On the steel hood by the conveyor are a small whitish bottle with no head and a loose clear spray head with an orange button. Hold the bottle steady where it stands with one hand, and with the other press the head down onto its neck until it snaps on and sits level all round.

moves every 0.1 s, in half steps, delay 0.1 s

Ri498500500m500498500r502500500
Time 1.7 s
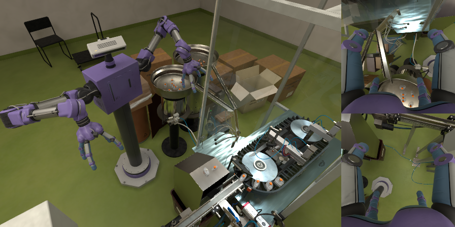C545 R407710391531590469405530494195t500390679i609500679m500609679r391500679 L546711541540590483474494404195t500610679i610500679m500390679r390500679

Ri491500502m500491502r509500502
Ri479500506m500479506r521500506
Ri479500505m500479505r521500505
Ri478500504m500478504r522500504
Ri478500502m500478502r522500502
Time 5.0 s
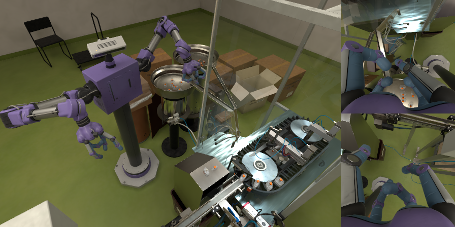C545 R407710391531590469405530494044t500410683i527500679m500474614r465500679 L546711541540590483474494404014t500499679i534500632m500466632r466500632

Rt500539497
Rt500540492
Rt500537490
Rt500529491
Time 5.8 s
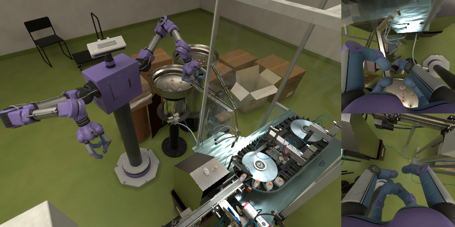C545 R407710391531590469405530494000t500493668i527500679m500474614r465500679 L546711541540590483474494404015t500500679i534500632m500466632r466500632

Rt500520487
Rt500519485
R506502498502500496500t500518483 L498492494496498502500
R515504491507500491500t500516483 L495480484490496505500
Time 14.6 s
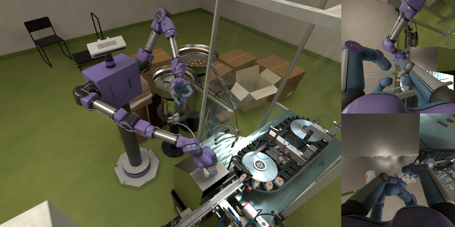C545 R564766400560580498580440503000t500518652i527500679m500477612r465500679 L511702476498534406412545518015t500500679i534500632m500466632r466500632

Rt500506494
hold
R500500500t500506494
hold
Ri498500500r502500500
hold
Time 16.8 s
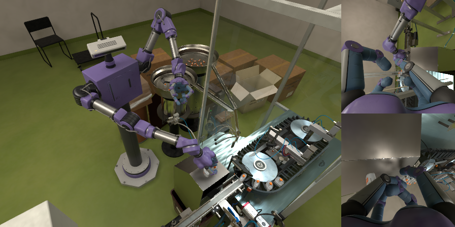C545 R564767400560580498580440503000t500519653i519500679m500479612r473500679 L511702476498534406412545518015t500500679i534500632m500466632r466500632

Ri498500500r502500500
Ri498500500r502500500
Rr502500500
Rt500505494i498499500
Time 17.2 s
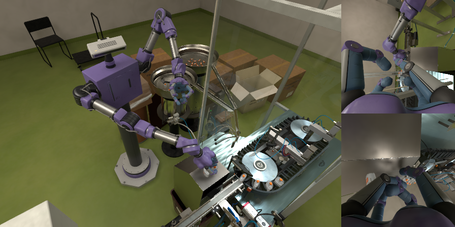C545 R564767400560580498580440503000t500519653i518500680m500478611r474500680 L511702476498534406412545518015t500500679i534500632m500466632r466500632

Rt500506494m500498499r502500500
hold
hold
Rt500504496i498499500r502500500
hold
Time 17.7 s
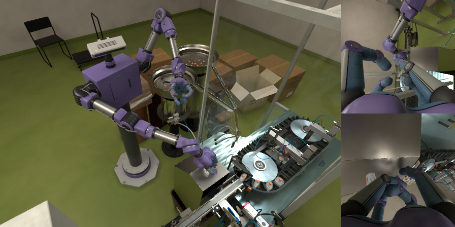C545 R564767400560580498580440503000t500520653i518500681m500479611r475500680 L511702476498534406412545518015t500500679i534500632m500466632r466500632

hold
hold
R500500500 L508482505498496500500
R500498500 L517464511496492502500
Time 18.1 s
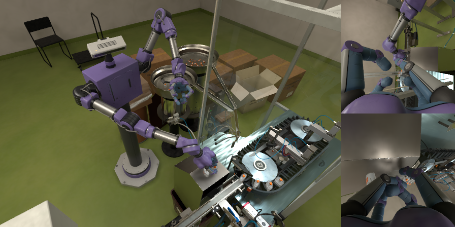C545 R564767400560580498580440503000t500519653i518500681m500479611r475500681 L511702476498534406412545518015t500500679i534500632m500466632r466500632

R500492500 L521444516494488502500
R500488500 L526432520494484502500
R500482500 L526418526492482501500
R500478502 L527408534492480501500
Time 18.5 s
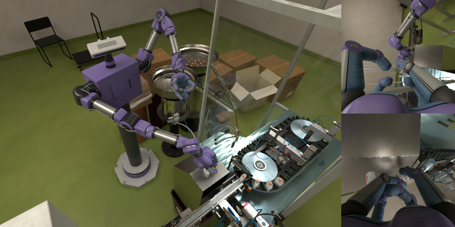C545 R563765400560580498580440503000t500519653i518499681m500478611r475500681 L516689480507530405410544507015t500500679i534500632m500466632r466500632

R502466500 L523404538492478499500
R500458498 L519402540492478497500
R498452498 L516402545492478497500
R496452498 L516402549490476499500
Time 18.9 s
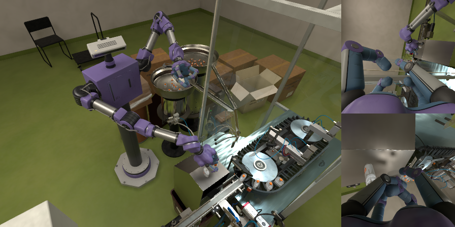C545 R564758400560580498580440503000t500519653i518499681m500479611r475500681 L521669488522524405411545491015t500500679i534500632m500466632r466500632

R490450497 L512404551488476499500
R485452493 L509406555488476497500
R477460490 L505410562488476499500
R467466485500502500500 L501412564486476499500
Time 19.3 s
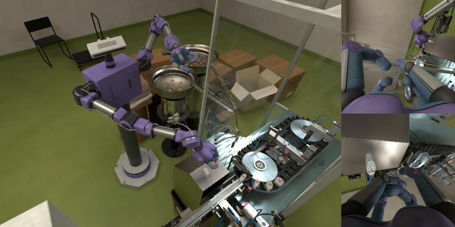C545 R561748399560580498580440503000t500519653i518499681m500478610r475500681 L524649499538516409415544472015t500500679i534500632m500466632r466500632

R458478481500506502500 L498416568484478503500
R456488482500510502500 L498424572483480507500
R456496482500514500500 L496436571483484511500
R454502482500518500500 L495450561485490515500
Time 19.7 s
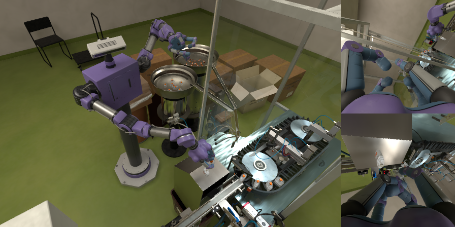C545 R552743395560580494580440498000t500519653i518499681m500479611r475500681 L524631514551508414419536455015t500500679i534500632m500466632r466500632

R456510482500518500500 L498470542488498519500
R461516485500518500500 L500488526492504523500
R467522485500518502500 L501500510496508520500
R467526487502520502500 L498506502498510518500
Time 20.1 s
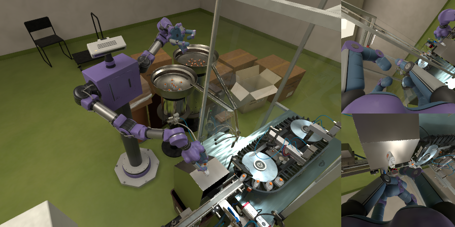C545 R543746391559580486579440488000t500519653i518499681m500478610r475500681 L524626523550509414415521452015t500500679i534500632m500466632r466500632

R473534488500520500500 L499510494497512516500
R481546494500518500500 L503514488499512514500
R482546496500516500500 L497512486501512512500
R490548497500510500500 L497514484501512512500
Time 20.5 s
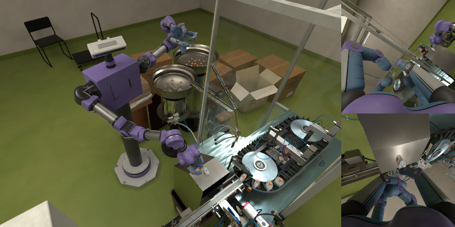C545 R538753389557580479576440477000t500519653i518499681m500478610r475500681 L523628521541513410409510460015t500500679i534500632m500466632r466500632

R498550498500506502500 L500516482501512512500
R498542498 L494514480501512510500
R498530500 L494516476501512510500
R498522500 L493516470501512510500
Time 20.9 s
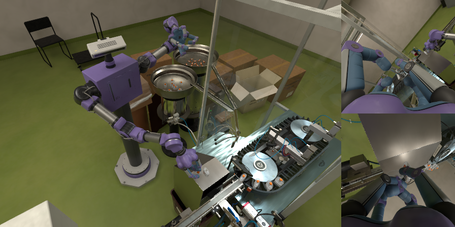C545 R537762388555580477576440474000t500520653i518499681m500479610r475500681 L522631517532516406405503468015t500500679i534500632m500466632r466500632

R500516500 L491516465503514510500
R500510500 L488516459503516510500
R500512500 L492518453501516510500
R500510500 L494516458501512508500
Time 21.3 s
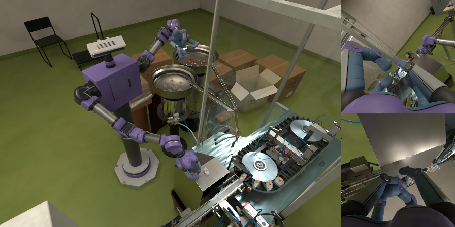C545 R537766388555580477576440474000t500519653i518499681m500478610r475500681 L519635509521520404403497478015t500500679i534500632m500466632r466500632

R500506502 L491512469501510506500
L492508473500508504500
L496506478498506502500
L497502488500504502500
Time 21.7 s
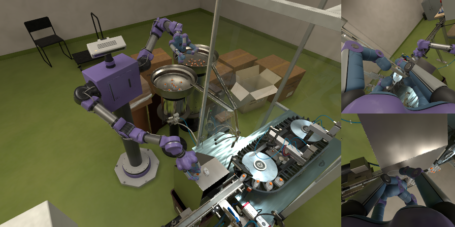C545 R537767388555580477576440474000t500519653i518499681m500479610r475500681 L518638503515521403402493484015t500500679i534500632m500466632r466500632

hold
hold
Rt500504495i502500500m500498499r500500499
Rr498500500
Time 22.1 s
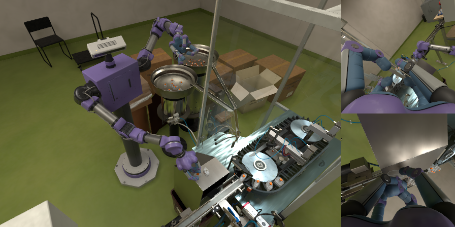C545 R537767388555580477576440474000t500520653i518499681m500478610r475500681 L517638502514519403402493484015t500500679i534500632m500466632r466500632

Rt500505495i502500500
Rt500505494i502500500m500498499r498500500
Rt500506494i502500500r498500500
Rt500505494i502500500r498500500
Rt500504496i502501500r498500500
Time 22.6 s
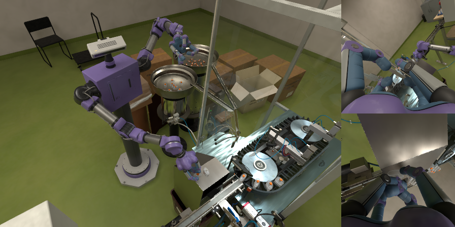C545 R537767388555580477576440474000t500520652i522500681m500479610r471500681 L517638502514519403401493484015t500500679i534500632m500466632r466500632

Ri502501500r498500500
Ri502500500r498500500
Ri502500500r498500500
Ri502500500r498500500
Ri502500500r498500500
Ri502500500r498500500
Rt500505495i502500500r498500500
R500498500500496500500i502500500r498500500
R500498498500488500500i502500500m500498499
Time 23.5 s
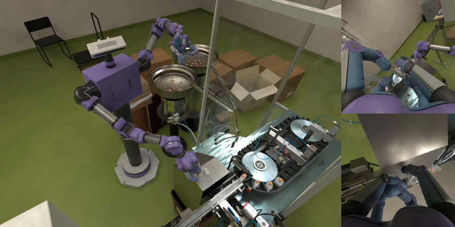C545 R537767389555580477576440474000t500520653i526500681m500478609r467500680 L517638502514519403401493484015t500500679i534500632m500466632r466500632

R500496496502480502500i502500500r500500499
R498496496502476504500t500506494i502500500r500500499
R498496496502472504500t500506493i502500500m500498499
R498500496504470504500t500506494i502500500r501500499
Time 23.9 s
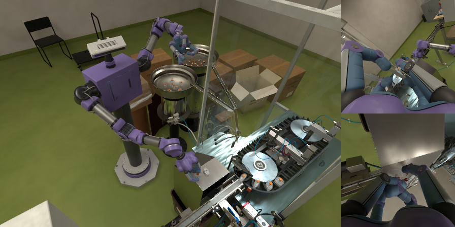C545 R536766388556581486580442485000t500519654i528500681m500478609r467500680 L517638502514519403401493484015t500500679i534500632m500466632r466500632

R499498494502470504500t500505495
R500498496502470506500
R500500496502470506500t500504495i500500499
R498500494502470504500
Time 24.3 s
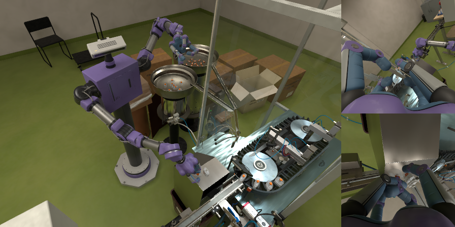C545 R536766388555583500583445502000t500520653i530500681m500478609r468500679 L517638502514519403402493484015t500500679i534500632m500466632r466500632

R498502496500472504500t500505495
R500502496500474504500t500506494i499500499
R502504498500478504500i498500499
R500504498500482504500
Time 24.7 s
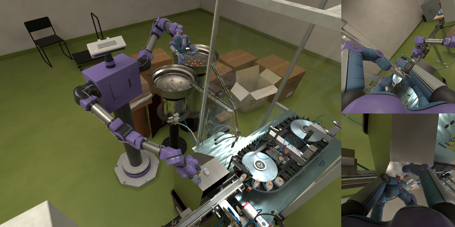C545 R536767388551585511583447519000t500519654i529500680m500478608r468500679 L517638502514519403402493484015t500500679i534500632m500466632r466500632

R500502500500488502500t500506494
R500500500t500504495
hold
hold
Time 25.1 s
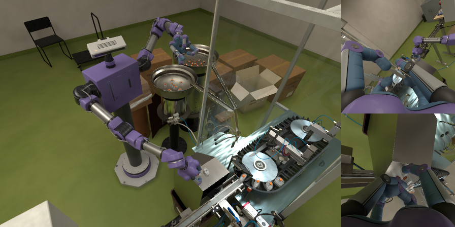C545 R536767388549586515582448524000t500520652i527500679m500478609r468500679 L517638502514519403401493484015t500500679i534500632m500466632r466500632

Rt500505495i498500500r502500500
Rt500505494
Ri498500500r502500500
Rt500506494i498500500r502500500
Rt500506494i498500500r502500500
Ri498500500r502500500
Rt500505495i498500500r502500500
Rt500504495i498500500r502500500
Ri498500500r502500500
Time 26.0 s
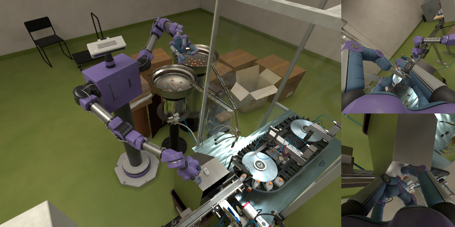C545 R536767388549586515582448524000t500520652i523500680m500478608r473500679 L517638502514519403401493484015t500500679i534500632m500466632r466500632

Rt500505495i498500500r502500500
Rt500505494i498500500r502500500
Ri498500500r502500500
Rt500506494i498500500r502500500
Rt500506494i498500500r502500500
Rt500504495i498500500r502500500
Rt500503496i498500500m500498499r502500500
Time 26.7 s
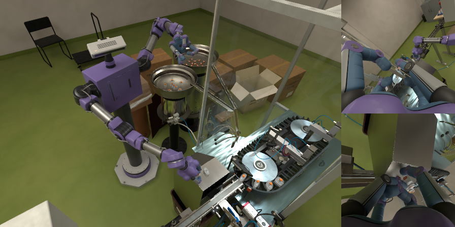C545 R536767388549586515582448524000t500520651i519500680m500478608r476500679 L517638502514519403401493484015t500500679i534500632m500466632r466500632

Rt500504496i498500500r502500500
Rt500504495i498500500r502500500
R500498500i498500500r502500500
R500494500i498500500
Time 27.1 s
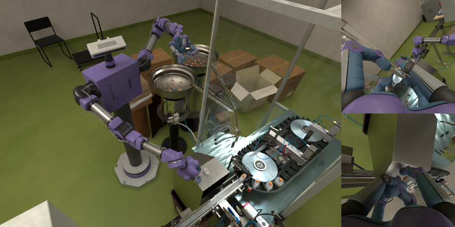C545 R536767388549586515582448524000t500520651i518500680m500478608r477500680 L517638502514519403401493484015t500500679i534500632m500466632r466500632

R500482500500502500500t500505495r502500500
R498468500500506500500t500506494
R498456500500514500500i498500500
R500452502500526500500t500505494
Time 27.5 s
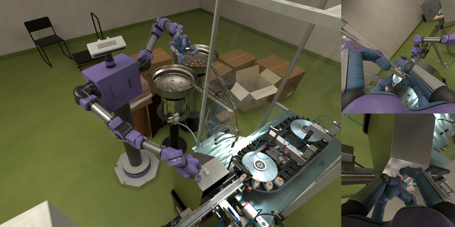C545 R536761387550586512583448520000t500521651i518500681m500478608r477500680 L517638502514519403401493484015t500500679i534500632m500466632r466500632

R502456504500534500500
R506464505500536500500
R511470507500538500500
R511478507500538502500
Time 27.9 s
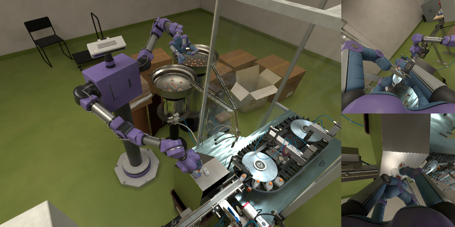C545 R537753388552586499586448498000t500521650i518500681m500478607r477500680 L517638502514519403401493484015t500500679i534500632m500466632r466500632

R513482507500538500500
R516484505500536500500
R519488506500536500500
R521490508500538500500
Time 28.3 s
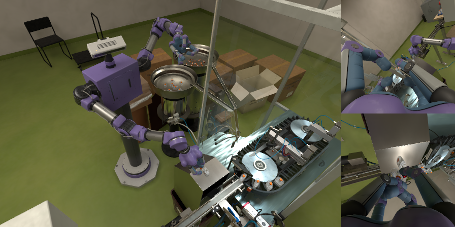C545 R540749388549586485582449474000t500521651i518500681m500478607r477500680 L517638502514519403402493484015t500500679i534500632m500466632r466500632

R521494508498538500500
R523496508498538500500
R525500508500538500500
R525500508500538500500
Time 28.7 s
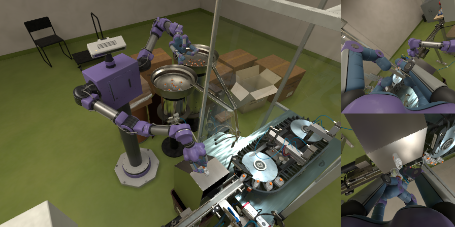C545 R545749390543586472572449452000t500521650i518500681m500478607r477500680 L517638502514519403402493484015t500500679i534500632m500466632r466500632

R523502506498536500500
R521506506498530500500
R516508505500524500500
R512508503500518500500
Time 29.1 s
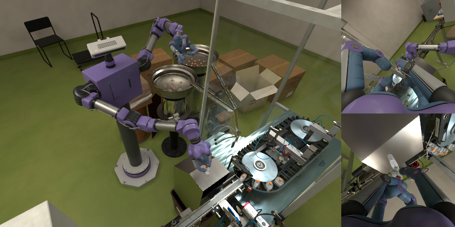C545 R549750390535586463559449438000t500521651i518500681m500478607r477500680 L517638502514519403402493484015t500500679i534500632m500466632r466500632

R508506501500510500500
R504504502
hold
hold
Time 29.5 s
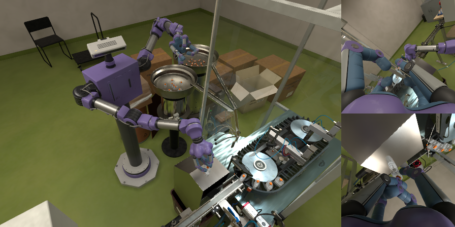C545 R550751391533586461556449435000t500521650i518500681m500478607r477500680 L517638502514519403401493484015t500500679i534500632m500466632r466500632

hold
R498504500500502500500
R498508500500504500500
R498510502500504500500
R500510502
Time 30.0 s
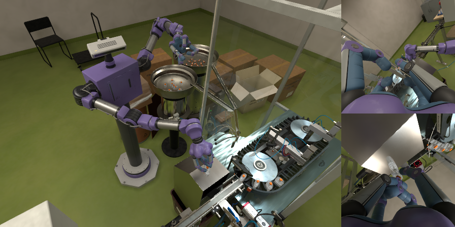C545 R549752391533586461555449434000t500521650i518500681m500478607r477500680 L517638502514519403401493484015t500500679i534500632m500466632r466500632

R500512502
R500512500
R500510500
R500508500
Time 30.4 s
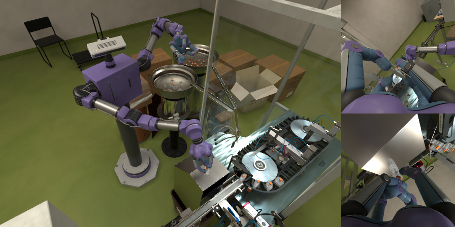C545 R549754391533586461555449434000t500521651i518500681m500478606r477500680 L517638502514519403401493484015t500500679i534500632m500466632r466500632

hold
hold
hold
hold
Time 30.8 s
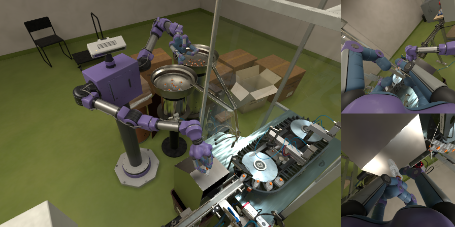C545 R549755391533586461555449434000t500521650i518500681m500478607r477500680 L517638502514519403401493484015t500500679i534500632m500466632r466500632

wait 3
L500498496
L499496494
L499494492502502502500
L499488488502504502500
L496484482
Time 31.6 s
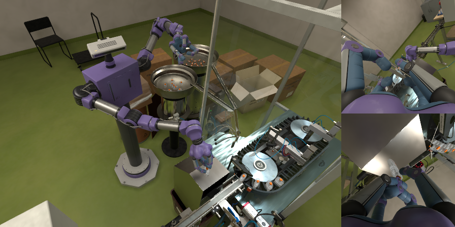C545 R549755391533586461555449434000t500521650i518500681m500478607r477500680 L517637502514518403401492485015t500500679i534500632m500466632r466500632

L496480478504506502500
L494474472504506502500
L491466463504508502500
L488458453502510502500
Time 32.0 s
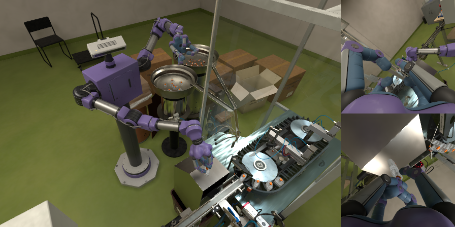C545 R549755391532586461555449434000t500521650i518500681m500478607r477500680 L517637502513517402401492485015t500500679i534500632m500466632r466500632

L483448443502512500500
L478444436
L476438428506514499500
L471430420
L466424413506516499500
